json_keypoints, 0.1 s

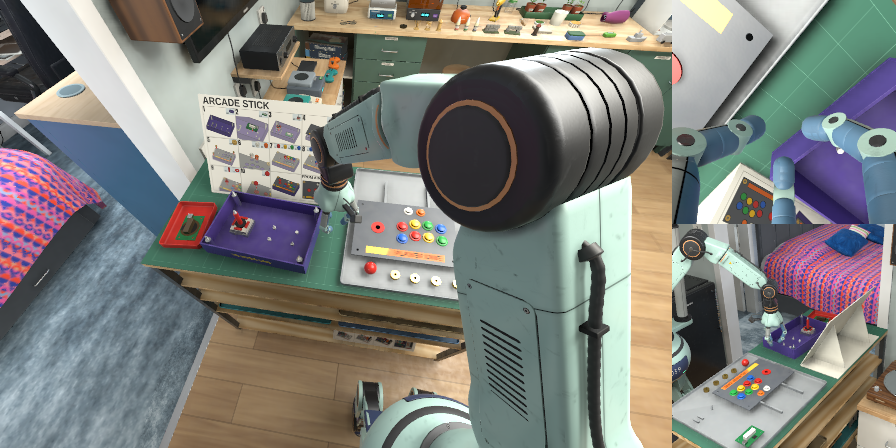R 435 277 105, 0 1 -100, -17 98 1, 33, tips 0 -25 146, 21 12 146, -22 12 146. Base. Camera 43 219 673, 56 7 -83, 13 -99 0
{"arm": {"points": [435.0, 276.0, 224.6, 439.2, 251.1, 104.3, 429.9, 303.7, 104.9], "thumb": [0.0, -24.9, 146.5], "index": [21.1, 12.2, 146.1], "middle": [-21.6, 12.4, 146.5]}, "base": [0.0, 0.0, 0.000]}

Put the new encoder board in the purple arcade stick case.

{"arm": {"points": [465.4, 221.0, 220.4, 465.9, 194.7, 100.3, 464.7, 247.9, 100.5], "thumb": [0.0, -24.6, 146.4], "index": [20.4, 11.7, 146.1], "middle": [-22.2, 12.3, 146.4]}, "base": [0.0, 0.1, 0.000]}
